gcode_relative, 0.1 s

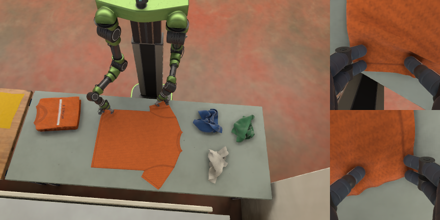R 393 -311 818, 1 -1 -100, -25 -97 1, 52, tips 0 -36 146, 12 33 146, -12 34 147. L 289 143 818, 1 0 -100, 53 -85 0, 50, tips 0 35 145, 12 -32 146, -12 -32 146. Base. Camera 1137 192 2599, -40 -1 -91, -6 100 2

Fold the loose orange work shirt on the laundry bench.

T1 G91 G1 X0.0 Y0.0 Z0.0 A0.0 B0.0 C0.0 S24.4
T1 M100 (thumb) 0.0 9.8 -2.8
T1 M100 (index) 0.0 -7.4 -1.8
T1 M100 (middle) 0.0 -7.4 -1.8
T2 G91 G1 X0.0 Y0.0 Z0.4 A0.0 B0.0 C0.0 S29.1
T2 M100 (thumb) 0.0 -7.5 -2.1
T2 M100 (index) 0.0 5.6 -1.5
T2 M100 (middle) 0.0 6.1 -1.5
